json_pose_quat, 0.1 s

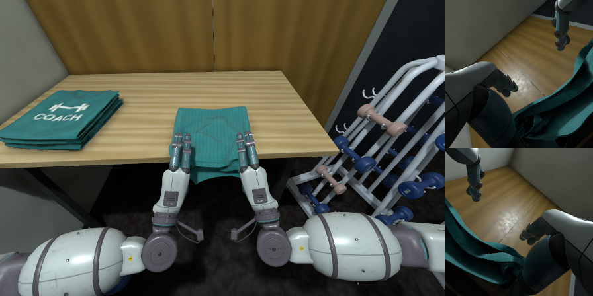R 644 -98 24, 100 0 -8, 8 20 98, 119, tips 21 -14 151, 30 129 154, 6 130 155. L 648 98 24, 100 0 -8, -8 21 -98, 119, tips 21 14 151, 30 -130 153, 6 -130 155. Base. Head -3 44. Camera 260 -4 432, 72 -4 -70, -5 -100 0
{"right": {"position": [0.644, -0.098, 0.024], "rotation": [0.525, 0.463, 0.570, 0.429], "gripper": 0.119, "thumb": [0.021, -0.014, 0.151], "index": [0.030, 0.129, 0.154], "middle": [0.006, 0.130, 0.155]}, "left": {"position": [0.648, 0.098, 0.024], "rotation": [0.526, -0.463, 0.571, -0.427], "gripper": 0.119, "thumb": [0.021, 0.014, 0.151], "index": [0.030, -0.130, 0.153], "middle": [0.006, -0.130, 0.155]}, "base": [0.000, 0.000, 0.000], "head": [-0.052, 0.769]}

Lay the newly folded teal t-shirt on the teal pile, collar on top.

{"right": {"position": [0.642, -0.098, 0.029], "thumb": [0.021, -0.014, 0.153], "middle": [0.006, 0.131, 0.155]}, "left": {"position": [0.645, 0.098, 0.029]}}
